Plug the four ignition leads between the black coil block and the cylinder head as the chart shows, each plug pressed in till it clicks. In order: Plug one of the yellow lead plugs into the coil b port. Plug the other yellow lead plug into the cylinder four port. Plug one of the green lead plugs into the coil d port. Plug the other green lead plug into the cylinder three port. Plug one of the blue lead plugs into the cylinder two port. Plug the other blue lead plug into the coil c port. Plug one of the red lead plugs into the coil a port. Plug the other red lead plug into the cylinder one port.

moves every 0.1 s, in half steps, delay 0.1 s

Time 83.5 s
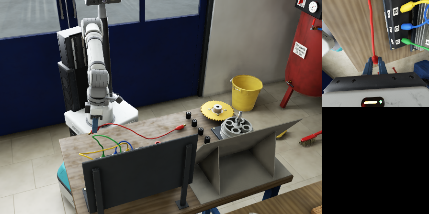C536 R438730526490599486517488402015e425661624

R535472520502514462500
R533474519501514464500
R532478517501516464500
R532482512500518466500
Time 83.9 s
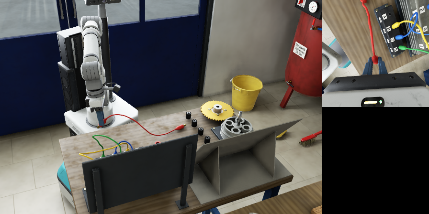C536 R446724530516598487503486401015e424660629

R531484510500520466500
R532488506498522467500
R536492501497524469500
R541496494496524471500
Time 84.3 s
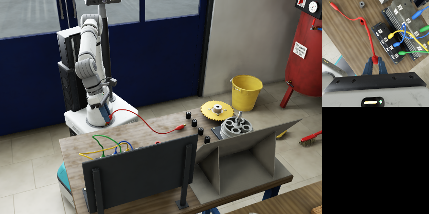C536 R453721531537591481483487402015e423660634

R544502485497526473500
R550506476497530475500
R557512468496532477500
R562518462495532479500
